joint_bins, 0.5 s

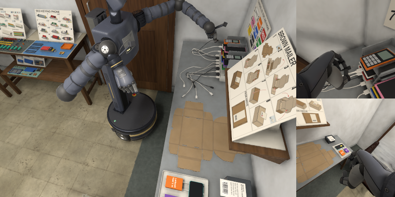R joints 80 86 -36 124 -101 104 -98, 419 -399 1181, 24 24 -94, 71 -70 0, 13, tips 17 28 106, 17 67 108, 6 43 74, -10 40 66, -22 39 60. L joints 101 52 -112 83 -121 94 -33, 612 470 960, 36 12 -93, 30 -95 -1, 0, tips 18 -36 106, 19 -57 107, 7 -45 63, -10 -43 56, -22 -42 51. Torso joints 662. Base. Camera 768 -862 1804, -34 54 -77, 88 46 -6

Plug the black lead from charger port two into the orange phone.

128 128 128 128 128 128 128 34 128 128 128 128 128 128 128 128 128 128 128 128 128 128 128 124 120 129 111 128 120 120 0 128 127 128 128 129 127 128 128 128 128 128 128 128 128 128 128 128 128 128
